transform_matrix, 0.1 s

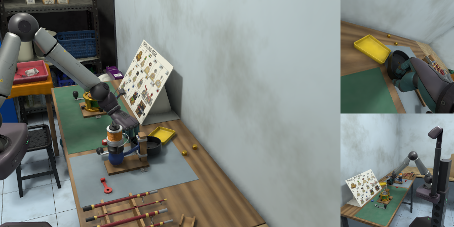R 562 121 25, 10 -7 -99, 84 -52 12, 0, tips 15 39 124, 24 52 125, 7 53 125, -9 40 58, -21 40 53. Base. Camera 639 -1053 794, 5 88 -48, 100 -5 3
matrix: 0.526 0.845 0.101 0.562 0.851 -0.522 -0.067 0.121 -0.004 0.121 -0.993 0.025; gripper: 0.000; thumb: 0.015 0.039 0.124; index: 0.024 0.052 0.125; middle: 0.007 0.053 0.125; ring: -0.009 0.040 0.058; little: -0.021 0.040 0.053
base: 0.000 0.000 0.000

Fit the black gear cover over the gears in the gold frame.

matrix: 0.525 0.845 0.100 0.562 0.851 -0.521 -0.067 0.121 -0.004 0.120 -0.993 0.043; thumb: 0.018 0.057 0.117; index: 0.021 0.042 0.121; middle: 0.006 0.044 0.121; ring: -0.009 0.041 0.057; little: -0.021 0.041 0.052
